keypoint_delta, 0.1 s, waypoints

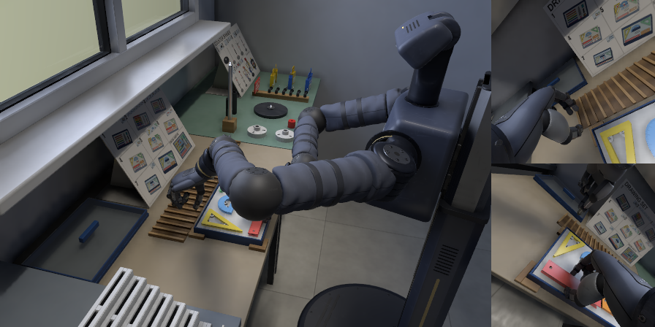R 63 774 968, -3 100 4, -97 -4 23, 13, tips 14 28 124, 15 69 126, 6 43 67, -10 40 60, -20 38 55. L -137 708 938, 0 100 0, 98 0 -18, 27, tips 15 -26 124, 23 -68 126, 6 -68 125, -10 -40 66, -22 -39 60. Base. Camera 816, 2 52 85, 100 -3 0

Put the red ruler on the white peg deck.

R499496500506500498497500501t500496500i500504500m500500500r500500500l500500500 L452503494501500499501501499t501500499i500500500m500500501r501500500l500500500 B500500500
